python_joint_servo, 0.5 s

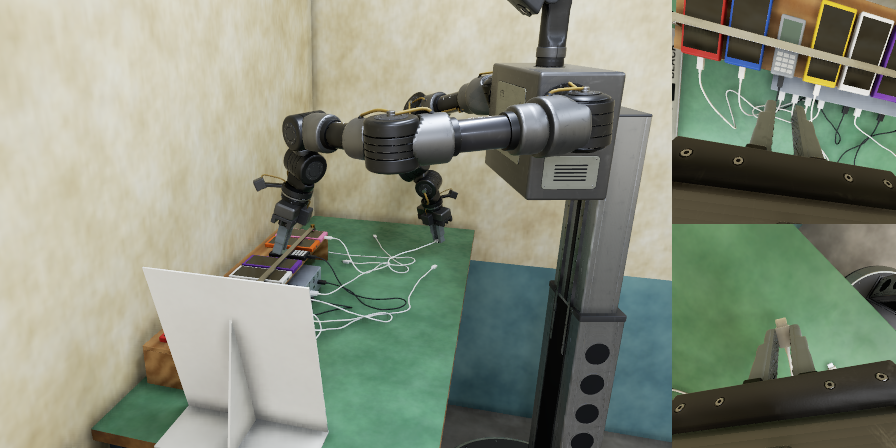R joints 68 62 -126 125 -65 -32 -67, 194 -442 68, -24 -19 -95, -63 78 0, 15. L joints 86 16 -88 71 -75 -15 126, 670 128 262, 30 -8 -95, -28 -96 -1, 20. Torso joints 921. Base. Camera 543 1330 732, 0 -94 -33, -100 0 0
right.servo_j([1.182, 1.081, -2.191, 2.174, -1.140, -0.559, -1.168])
right.gripper.move(0.015)
left.servo_j([1.501, 0.280, -1.544, 1.231, -1.306, -0.260, 2.197])
left.gripper.move(0.020)
torso.move(0.921)
base.move(0.000, 0.000, 0.000)

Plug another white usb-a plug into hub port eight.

right.servo_j([1.205, 1.029, -2.135, 2.176, -1.164, -0.434, -0.849])
right.gripper.move(0.000)
left.servo_j([1.500, 0.280, -1.545, 1.228, -1.304, -0.258, 2.193])
